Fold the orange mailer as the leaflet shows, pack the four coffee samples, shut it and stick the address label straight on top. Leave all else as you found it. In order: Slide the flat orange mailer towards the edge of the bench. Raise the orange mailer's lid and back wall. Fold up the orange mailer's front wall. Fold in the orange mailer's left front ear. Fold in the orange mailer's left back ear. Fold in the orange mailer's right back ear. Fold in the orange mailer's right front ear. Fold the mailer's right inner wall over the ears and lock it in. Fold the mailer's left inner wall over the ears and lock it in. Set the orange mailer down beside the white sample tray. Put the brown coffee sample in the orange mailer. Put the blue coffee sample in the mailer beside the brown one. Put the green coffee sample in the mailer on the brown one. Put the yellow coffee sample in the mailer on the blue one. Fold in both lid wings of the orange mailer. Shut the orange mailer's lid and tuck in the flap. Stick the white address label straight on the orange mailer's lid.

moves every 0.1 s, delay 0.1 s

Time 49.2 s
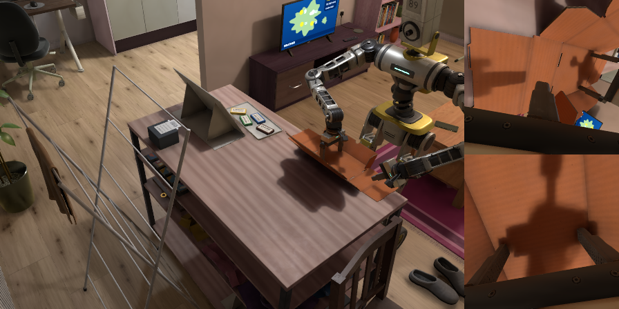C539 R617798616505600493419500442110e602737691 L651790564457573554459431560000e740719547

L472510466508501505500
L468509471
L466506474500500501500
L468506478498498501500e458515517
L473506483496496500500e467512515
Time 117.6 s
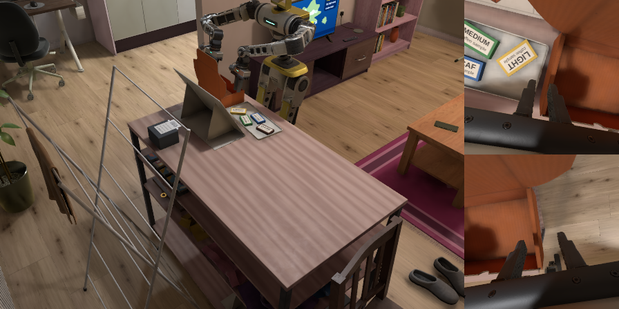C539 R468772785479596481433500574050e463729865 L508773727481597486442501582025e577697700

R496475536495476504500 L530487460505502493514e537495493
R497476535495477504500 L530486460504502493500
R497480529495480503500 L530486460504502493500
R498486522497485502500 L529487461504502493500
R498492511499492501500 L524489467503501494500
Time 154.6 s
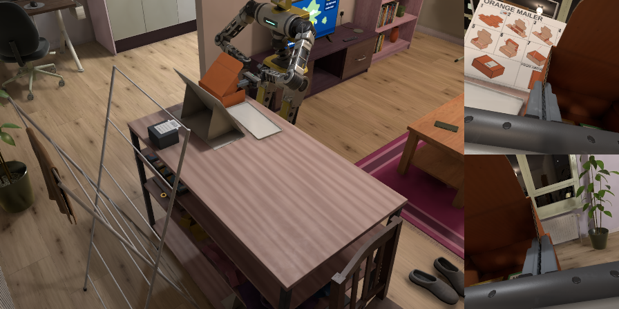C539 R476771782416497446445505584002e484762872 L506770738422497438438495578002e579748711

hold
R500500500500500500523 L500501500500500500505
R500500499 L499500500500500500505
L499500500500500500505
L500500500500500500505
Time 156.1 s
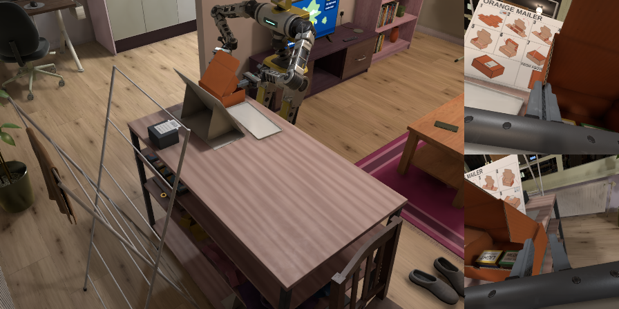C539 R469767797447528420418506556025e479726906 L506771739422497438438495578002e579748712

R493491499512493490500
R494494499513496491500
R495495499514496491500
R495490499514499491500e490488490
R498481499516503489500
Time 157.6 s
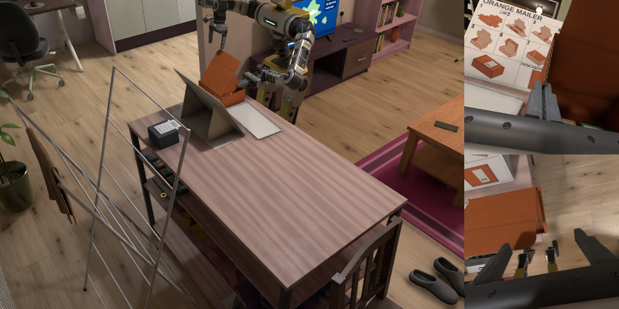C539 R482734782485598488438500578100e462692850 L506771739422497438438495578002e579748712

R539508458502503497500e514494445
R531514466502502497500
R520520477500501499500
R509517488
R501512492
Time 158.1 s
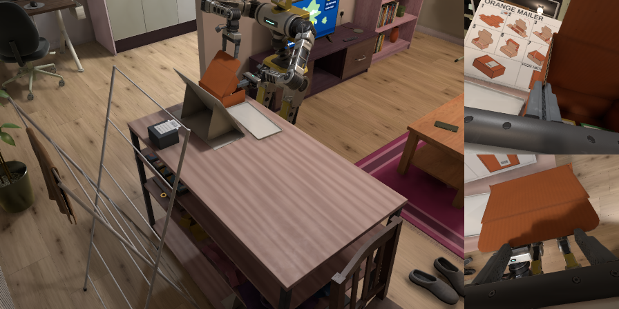C539 R499739765489599493441499581100e467691830 L506771737423497437437494577002e579748712

hold
hold
hold
R503516501496501505500
R509526506492501511500
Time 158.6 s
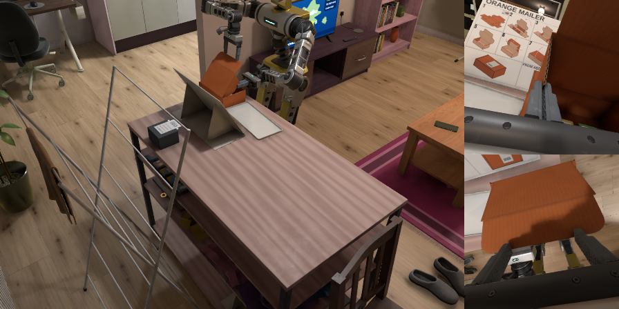C539 R499740764489599492441500581100e467692830 L506771737423497437437495577002e579748712

R508532506488501517500
R505531504486501521500
R500530501485500521500
R496529498486500519500
R493526495488500517500e507509482
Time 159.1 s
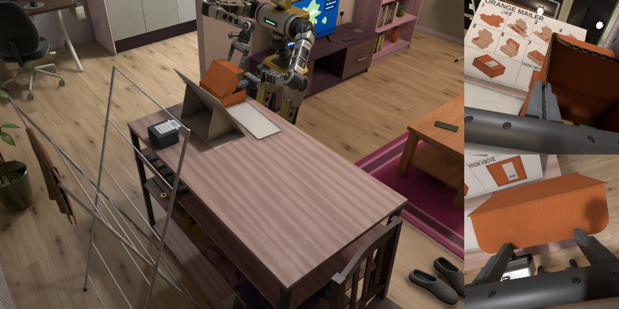C539 R503754767460587472442500581100e469694826 L506771738422497437438495578002e579748712

R492519495490499514500e509507484
R499504500496499505500
R506490504503500496500
R507482505505500492500
R506481504505500493500 L500499500500500500500
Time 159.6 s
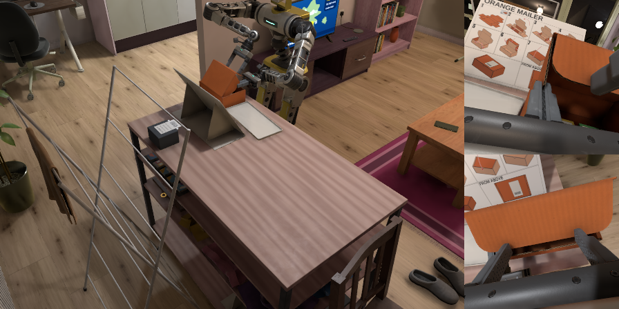C539 R502759766448577463442500581100e471695822 L506771738422497438438495578002e579748712

R503487503503499495500
R501495501
hold
hold
hold
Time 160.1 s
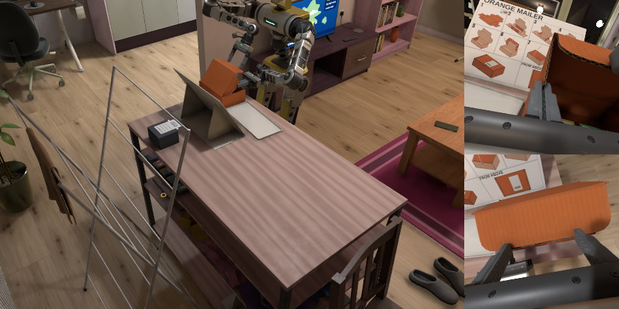C539 R503754767453581465441500581100e470693824 L506771738422498438438495578002e579748712

hold
R499501500
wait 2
R500501500500501500500
hold
L500500501500500501523
hold
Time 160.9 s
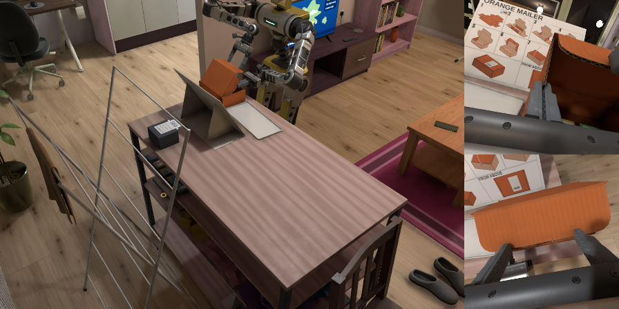C539 R503755767452581466442500581100e470694824 L506771738422497438438495578002e579748712

L500500500500500500500
hold
L502500501
L515501506e514509502
L529501506e531514501
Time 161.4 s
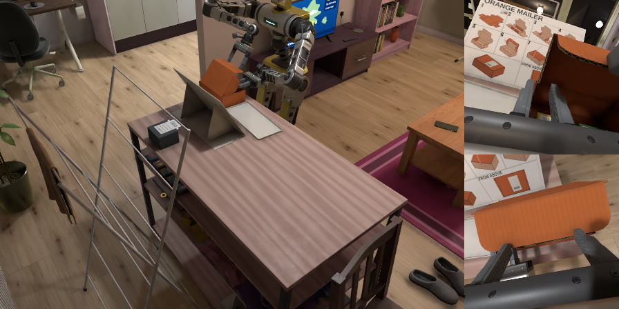C539 R503755767452581466442500581100e470694824 L509771740422497438438495578025e582750712

L532500489500503499500e550502491
L524499470500507497500e558480479
L505498466501516492500
L487496472502525487500
L480496477503528485500
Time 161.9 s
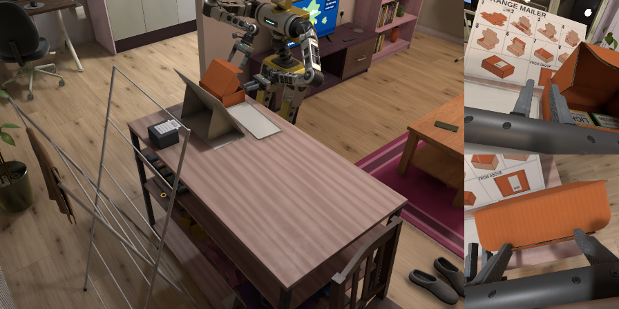C539 R503755767452581466442500581100e470693824 L516770728410508457457500590025e608735702

L480497480503527486540
L479497482503527486540e521460495
L477497483503528485540e508467496
L478498485508527485524
L482500491518523484500
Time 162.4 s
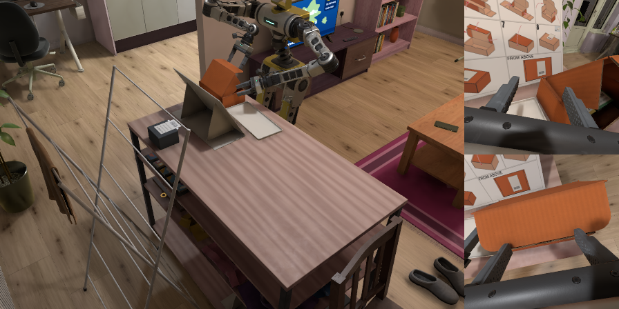C539 R503755767452581466442500581100e470693824 L504768717406534507506497600085e618716698

L484502496525520483500
L484503500529520482500
L484502501530520482500
L485501502529519483500
L486501503527517484500
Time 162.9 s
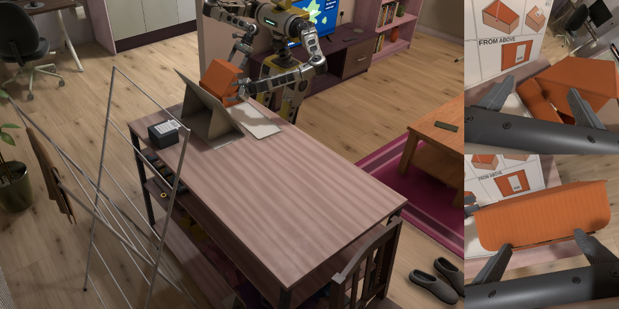C539 R503755767452581466442500581100e470693824 L495768716432543559530442576085e600722697

L483503507523515485500
L478505513520514487500
L474508525513509492500
L472511537505503497500
L479513536
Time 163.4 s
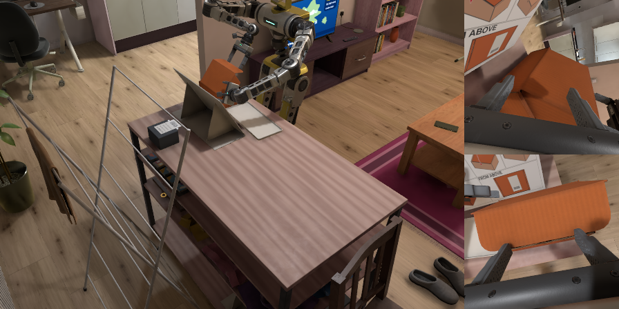C539 R503755767452581466442500581100e470693824 L483771727453532583530417548085e572729705

L490514528
L497511516
L500505506500500500500
hold
L502503500
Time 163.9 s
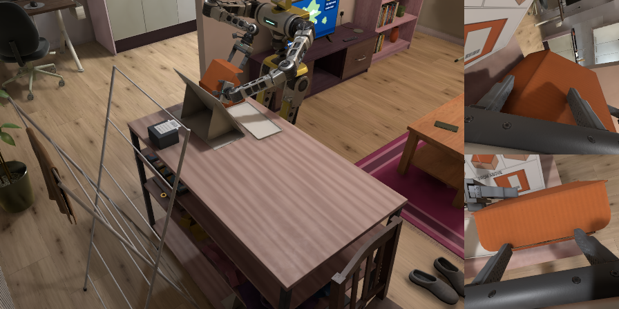C539 R503755767452581466442500581100e470694824 L479775735453531583529417548085e570732707

hold
hold
R499505499499499501500 L503503501498501501500
R499513499498499503500 L505503502498501502500
R498518498497500505500 L506503503498501502500
R496518496495500507500 L505503502497502501500
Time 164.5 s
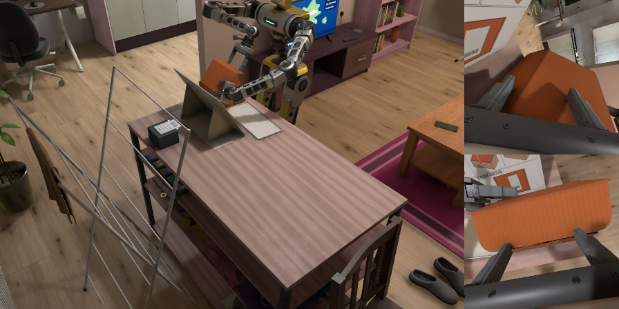C539 R503758767450579464441500581100e470695823 L480775736452531582531418548085e571732706

R494517495494500508500 L504503501497502502500
R493516495495500507500e506508490 L503504501497502503500
R492513495495500507500e506506491 L503503501497502503500
R492511495494500508500e507508490 L504503501497502503500
R493510495494501508500e507508489 L504503501497502503500
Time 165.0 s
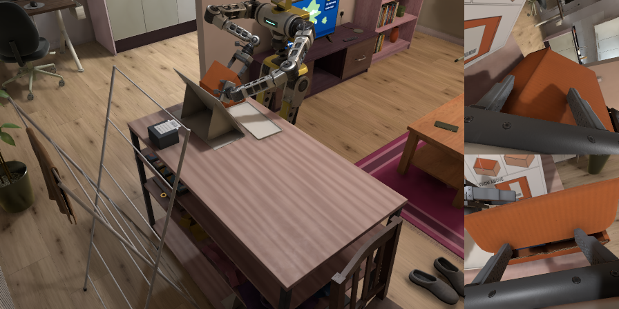C539 R500767765439566456441500581100e473701816 L481775736452532582535422551085e573732705

R494508496495500508500 L503504501497502503500
R496508497496500506500 L504505501495503505500
R499510500497500505500 L506505502493504508500
R501511502497500504500 L506505502492504509500
R503510502497501504500 L505505502493503509500
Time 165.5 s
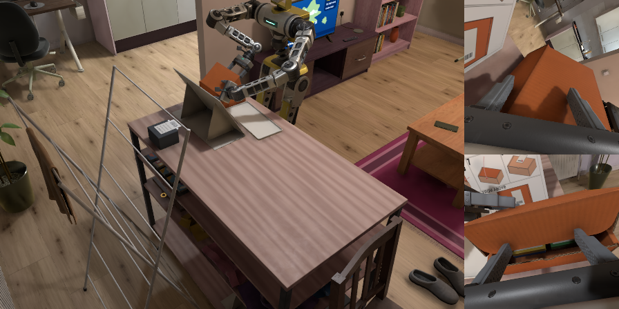C539 R499771764433556451441500581100e476704813 L482776737452533581544429555085e574732705

R503509502 L505505502493503508500
R503507502499500501500 L505505501493503507500
R501505502 L503504501495503505500
L502504500
hold
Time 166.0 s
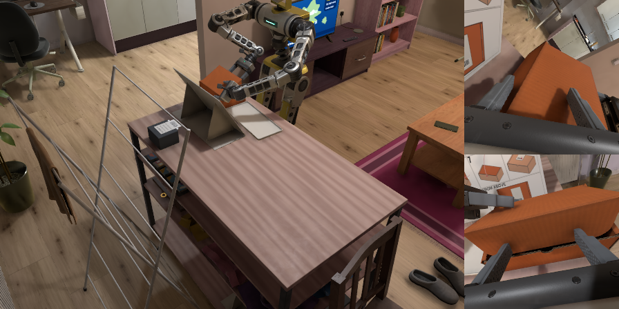C539 R501775765431553450441500581100e478709810 L483776738451534580555440559085e577733704

hold
R505492507504499496500 L501506499495502506500
R509484517507498492500e491484512 L501507499491504511500
R500480525509497490500e480474527 L503508500490505513500
R486480529511497489500e471470546 L504507500490504513500
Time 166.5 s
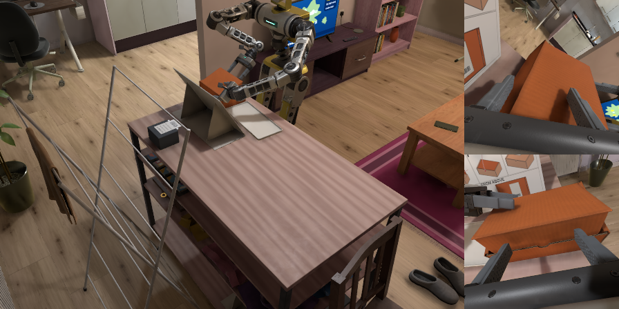C539 R503770770437561452439499580100e476706812 L483777738451535580563451560085e577733705

R478480530513499488500e472469557 L504508501490504512500
R476479530515500487460e479470562 L503507501490504511500
R477477528514499487460 L503506500492503508500
R478475525511497486461 L502505500495502505500
R479471521507495488500 L502504499497501503500
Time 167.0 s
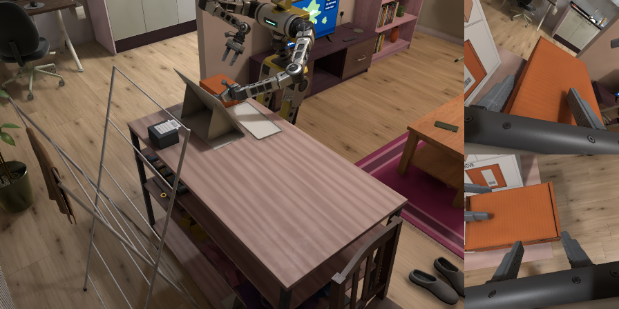C539 R491758786455584468436495577046e464690843 L484780739449536578574472562085e580735704

R480467517504494490500 L502500499
R481466516506495491500 L503489495
R481466515509497490500 L503475491
R485471513509497491500 L506467492496501498500
R490479510506498493500 L509465496492502496500
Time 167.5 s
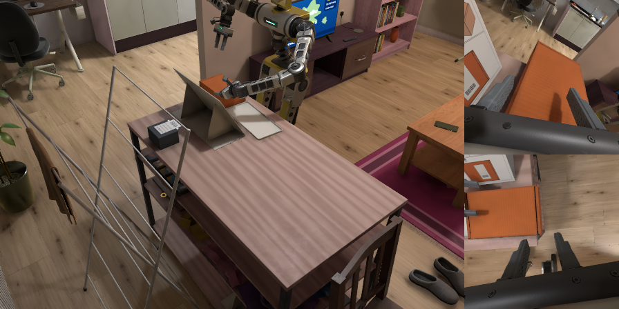C539 R481740795476594476430500571040e465685873 L485773737449538577574475562085e582733703

R494490506504499496500 L511468501486503494500
R498497502 L513473505481504491460
L514476507479505490460
L515476508479505490460
L515476509479504490460
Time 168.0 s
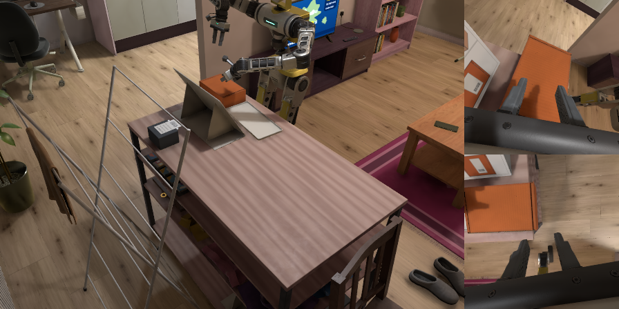C539 R479736797481596481428500570040e466684876 L492757739461567564576484563045e585712698

L515476509479504490460
L514476508479505490488
L514476508479505490500
L515477508479504490500
L514477508480504490500
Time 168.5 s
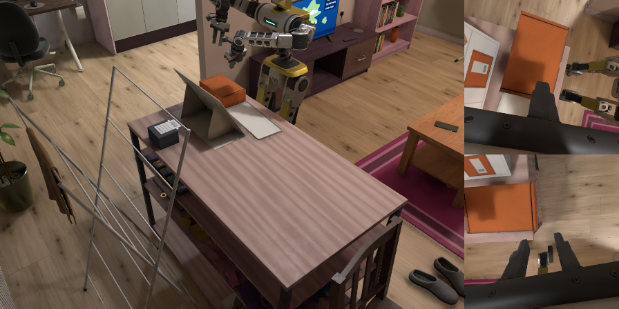C539 R479736797481596481428500570040e466684876 L500744743480592533579495561000e580690701

L512481507483503491500
L509486505488503494500
L505492502494502497500
hold
hold
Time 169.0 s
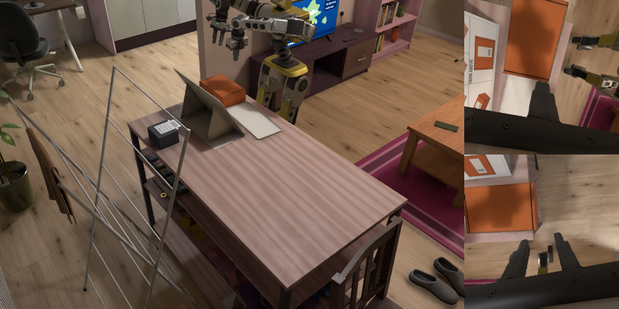C539 R479736797481596481428500570040e465684876 L505736745492599511581500558000e574677707

hold
L499500501500500500500
B500500497
L500500500 B500500491
B500500484
B500500477
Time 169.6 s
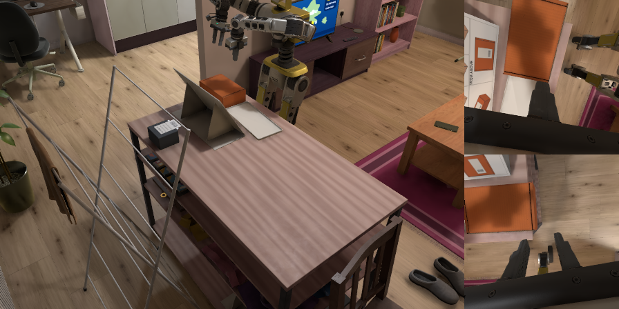C539 R478736799480596481430500571040e467684879 L504736747492599512582500557000e571677708

B500500471
B500500465
B500500459
R500500501 L499500501 B500500454
B500500448
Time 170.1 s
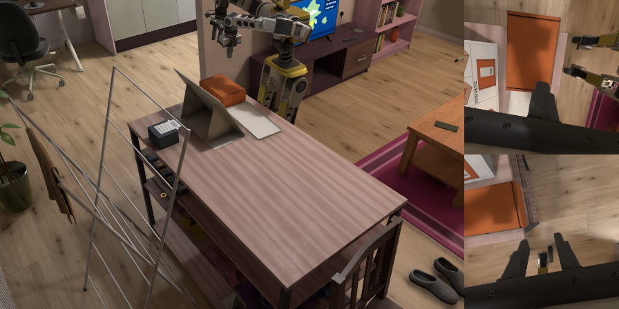C539 R476736810478596483438500578040e473684890 L496736756493599513588500547000e559677709

B500500443
B500500439
B500500435
B500500430
B500500426
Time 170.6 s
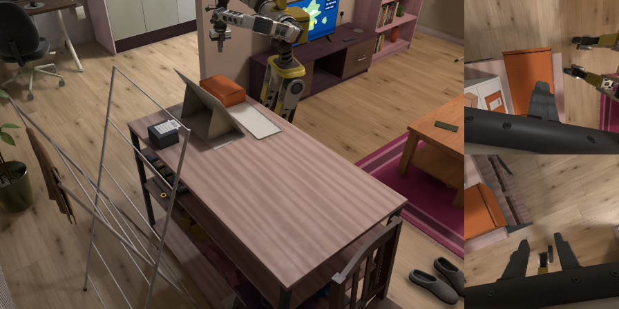C539 R476736833475596488457500590040e491684912 L483736776496599514596500527000e534677716

R500500501 B500500424
B500500422
B500500419
B500500417
L500500501 B500500417
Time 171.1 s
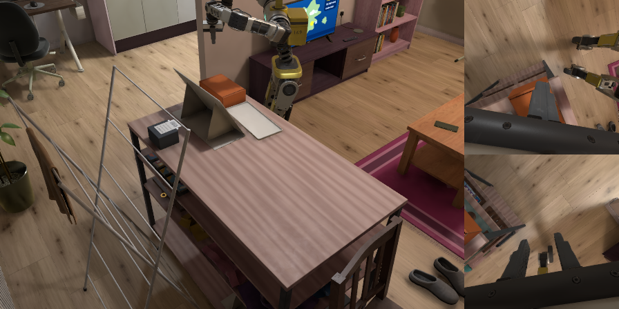C539 R484736862473596496485500599040e521684933 L473736805501599514600500498000e505677733

B500500417
B500500416
B500500416
B500500418
B500500420
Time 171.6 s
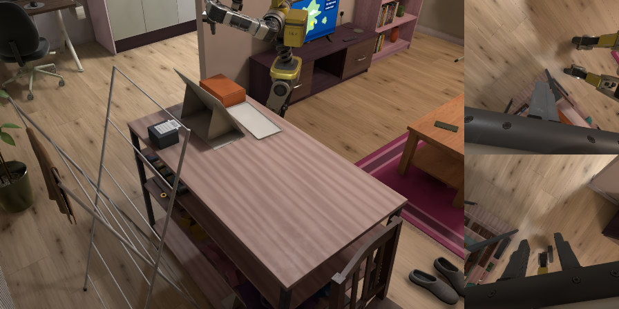C539 R501736890473596505517500599040e559684945 L473736839505599513594500466000e481677761

B500500421
B500500423
B500500427
L500500499 B500500431
B500500435
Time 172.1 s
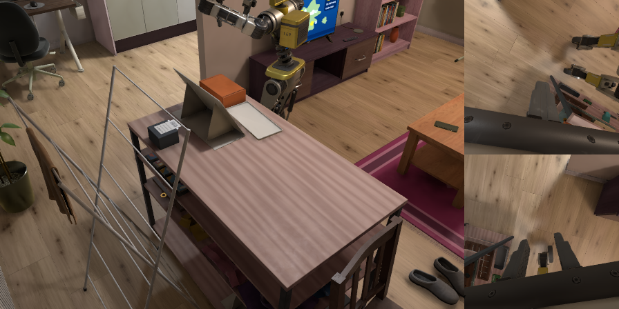C539 R525736909476596513545500589040e596684945 L483736869509599511580500440000e467677792

B500500439
B500500443
B500500448
R499500500 B500500454
B500500460
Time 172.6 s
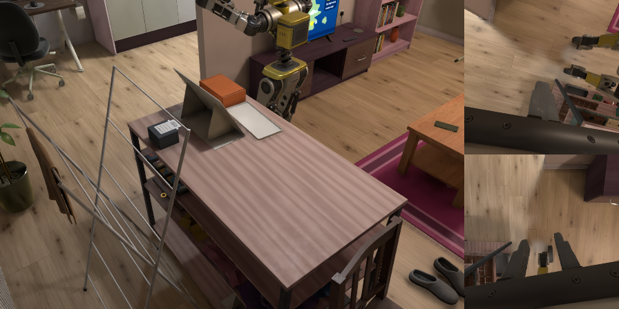C539 R548736920479596518566500575040e627684936 L497736891511599509563500422000e463677822

B500500465
B500500471
B500500478
L499500499 B500500485
R499500499 B500500491
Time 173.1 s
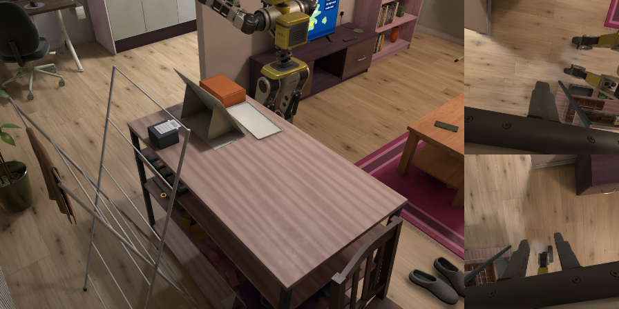C539 R559736922482596520574500567040e639684931 L505736899512599507554500416000e463677833

hold
B504500504
B509500511
B515500517
B521500523
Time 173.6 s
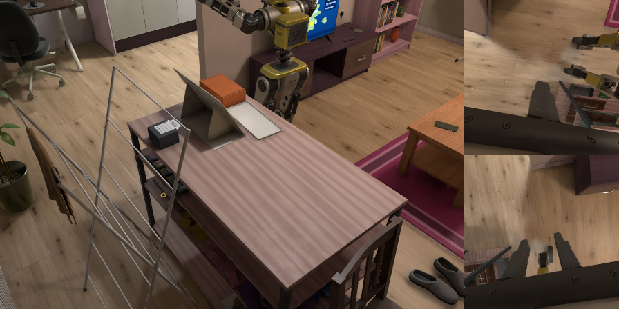C539 R556736924481596520573500568040e634684935 L503736900512599508555500416000e461677833

R499500501 L499500500 B527501529
B532501535
B537502541
Re501497499 B542502547
B547502552
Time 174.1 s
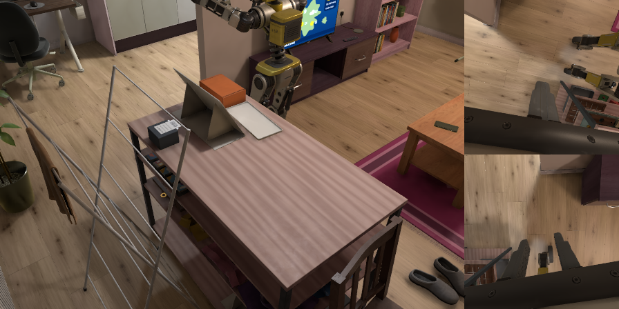C539 R536736933479596518565500576040e614684951 L486736903511599509564500423000e452677832

L499501500 B551502557
R499500500 B555503561
B559504565
R499500499 L499500499 B562504569
B565504572
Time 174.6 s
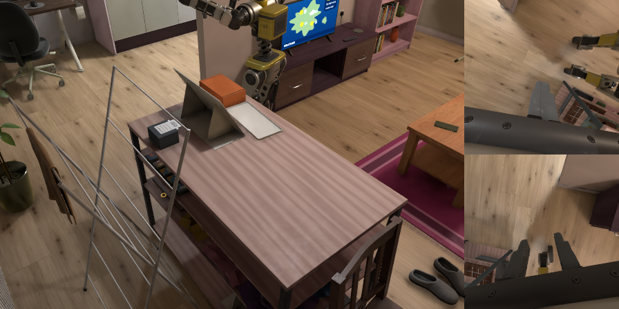C539 R494736943476596513547500588040e566683978 L452736903509599511579500439000e435677826

B567505575
B569505577
R499500499 B571505579
B572505580
B573506581
